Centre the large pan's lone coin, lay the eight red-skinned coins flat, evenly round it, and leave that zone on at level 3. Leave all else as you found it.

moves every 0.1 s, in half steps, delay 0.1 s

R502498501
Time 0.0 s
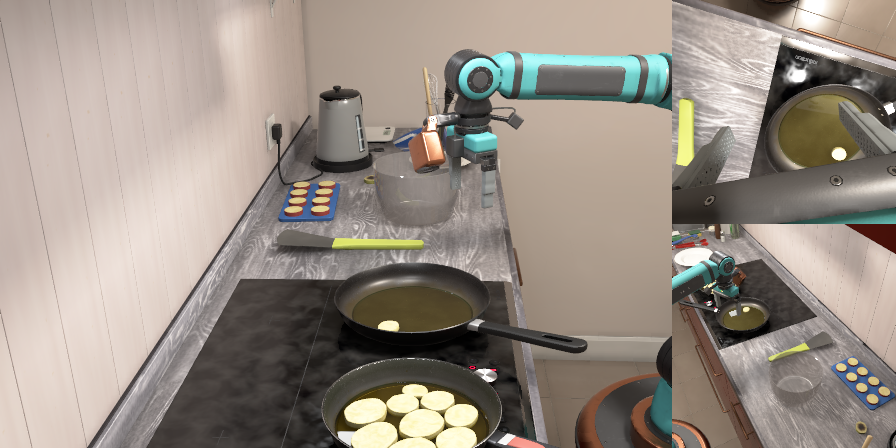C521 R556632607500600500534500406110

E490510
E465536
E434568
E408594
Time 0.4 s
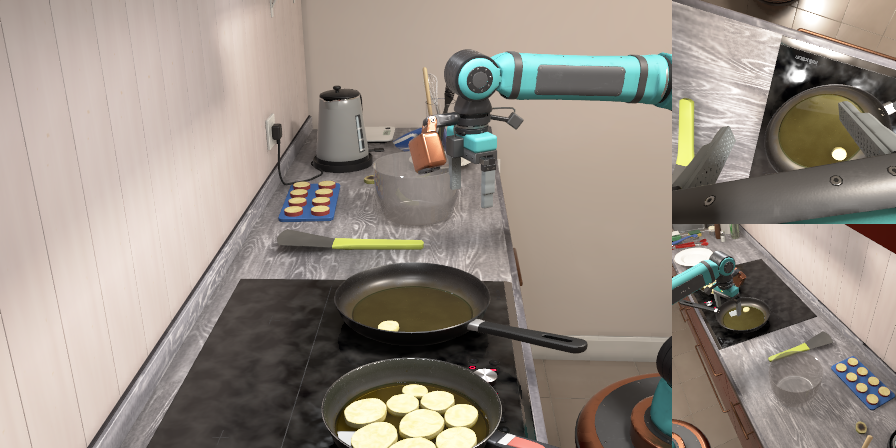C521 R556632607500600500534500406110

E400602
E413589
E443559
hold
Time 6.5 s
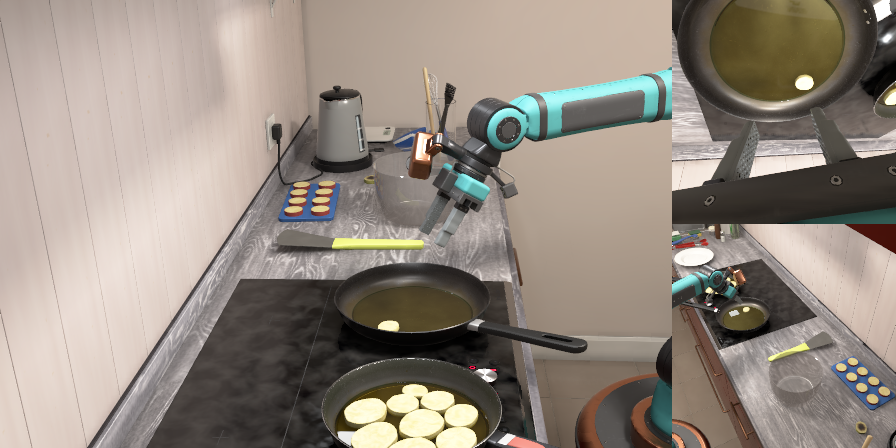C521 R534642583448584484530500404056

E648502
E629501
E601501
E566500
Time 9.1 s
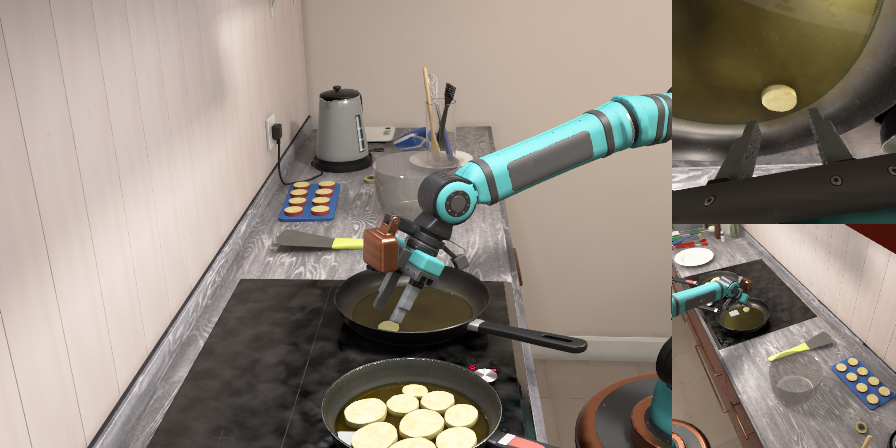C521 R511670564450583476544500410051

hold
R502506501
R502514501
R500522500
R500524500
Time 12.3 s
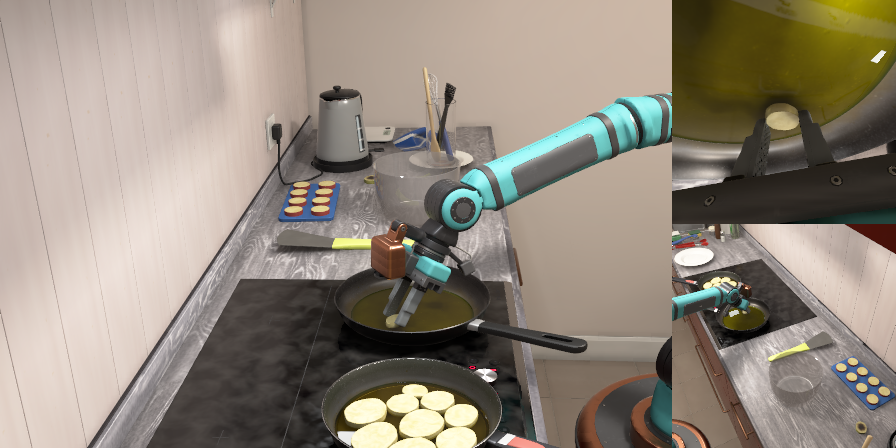C521 R517675571450583476544500410031

R535500537500502500500
R527500531
R524504525
R516502517
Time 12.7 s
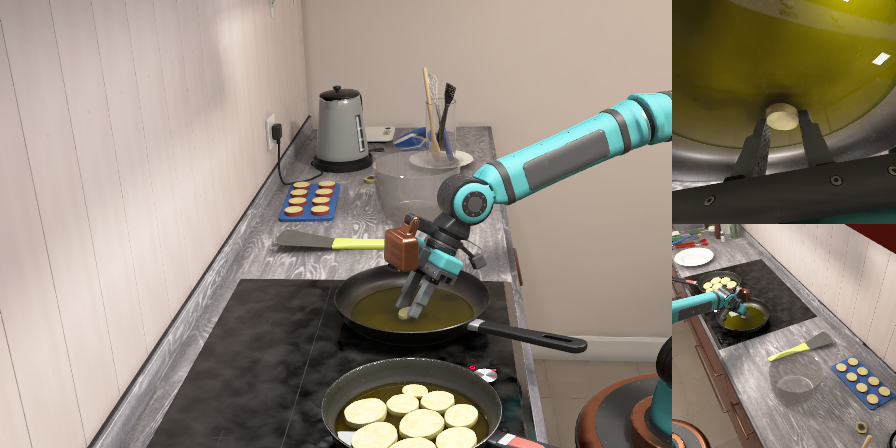C521 R522675576450583476543500410031

R511502510
R505502504
hold
hold
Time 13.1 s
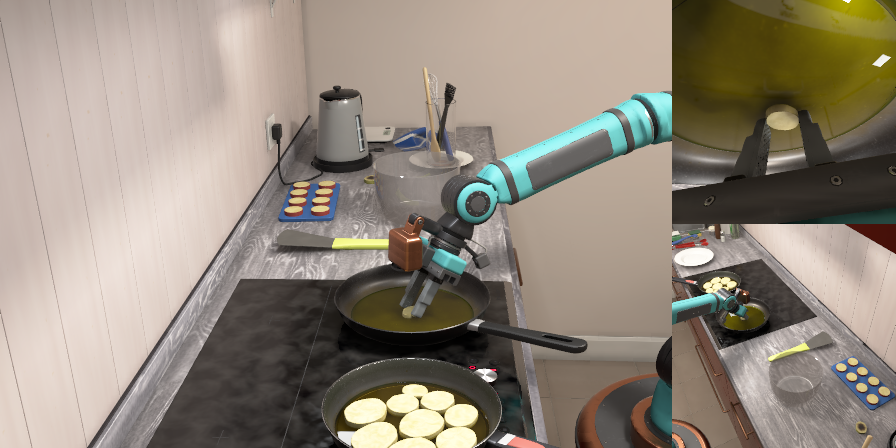C521 R523676578450583476543500410031

hold
R502498501500500500519
hold
hold
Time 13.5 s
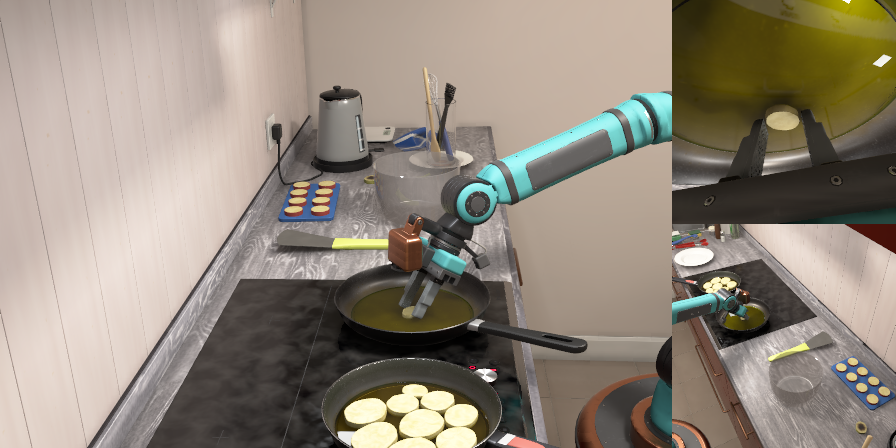C521 R523676578450584476543500410050

hold
hold
hold
R502484501
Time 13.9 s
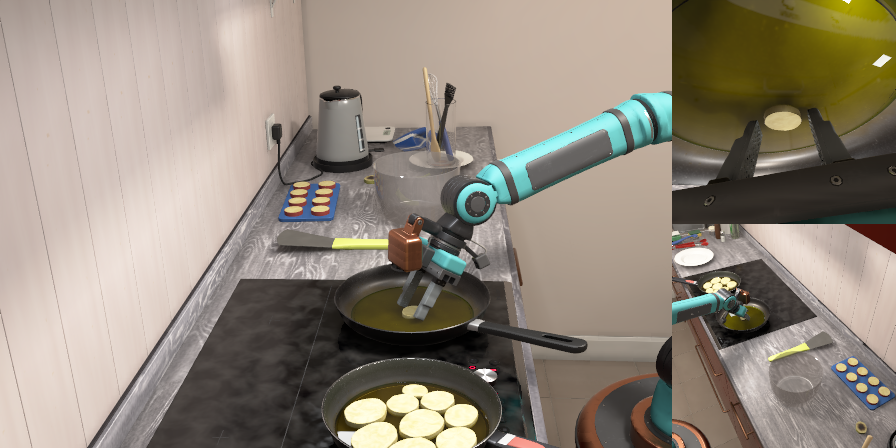C521 R523676578450584476543500410050

R501468503
R500440513500502500500
R497418525500504500500
R492402549499508502500
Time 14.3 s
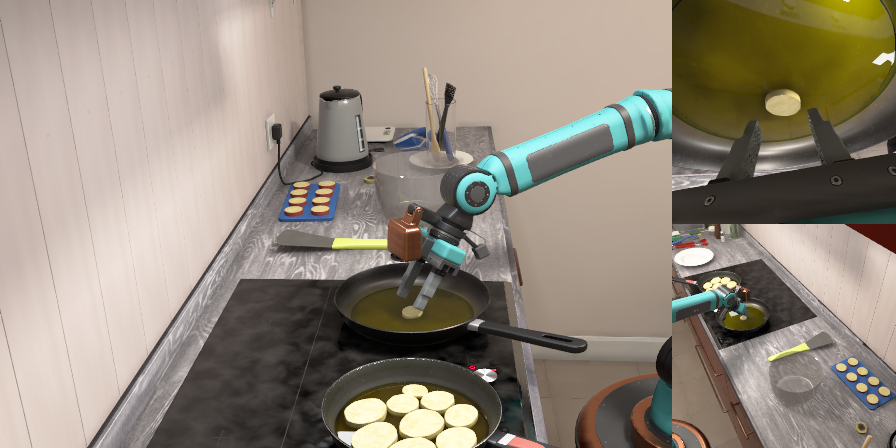C521 R523670579450584477542500409050

R487402571499512502500
R481414592499516502500
R477428605500518500504
R476444615502518501500
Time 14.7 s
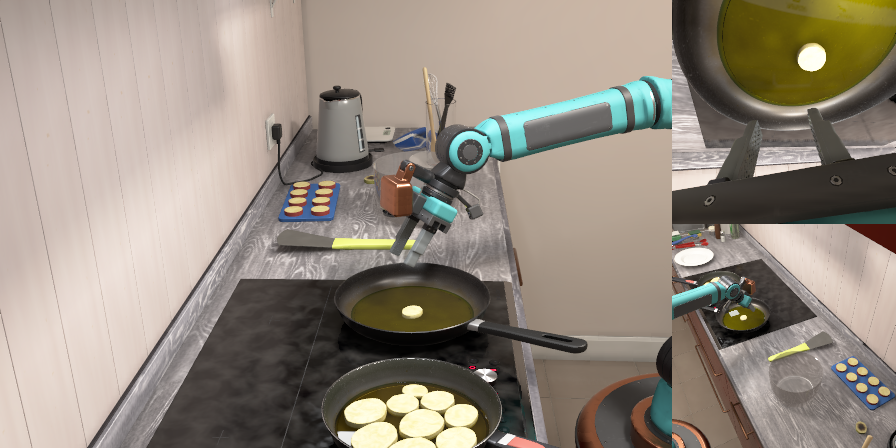C521 R520653593448583480535500406050

R476456621502520501510
R476468625501522503500
R475474628499524502506
R475482630500524502500
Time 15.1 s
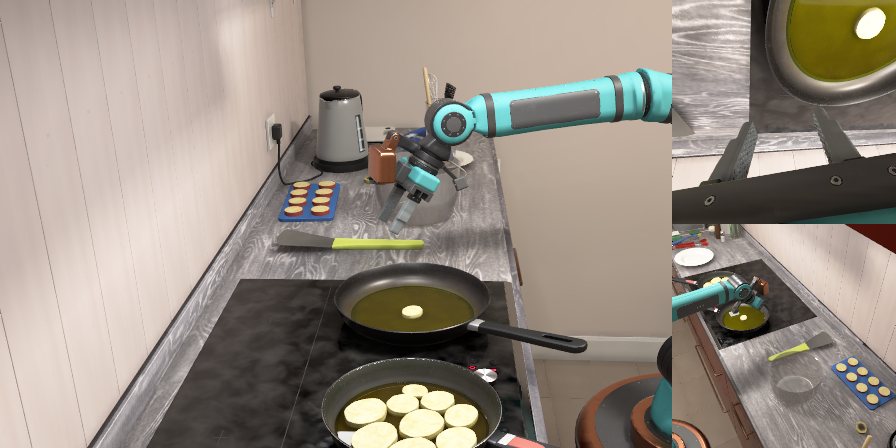C521 R515646615446583487523500403066

R474486629502524502506
R475490630502526500500
R474492630502526500506
R475492630502526502500
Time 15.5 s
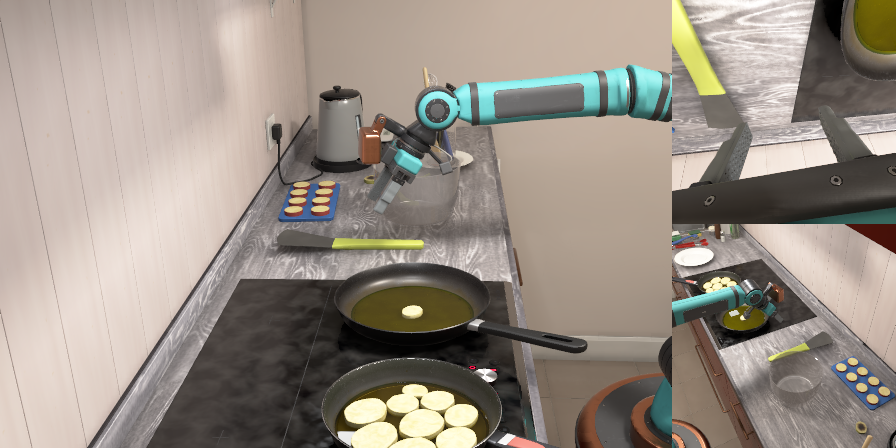C521 R510643638444583495508500400078

R474492631502526502506
R475492630502526502500
R474492631502528502500
R476494630500526502500
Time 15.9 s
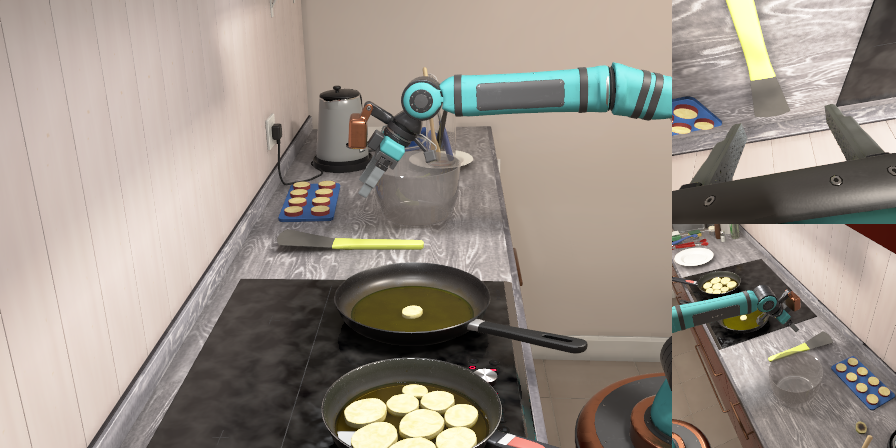C521 R505642662443582504492500400084

R475494629500526502500
R474492629502526500500
R475492629502524500500
R473492627502524502500
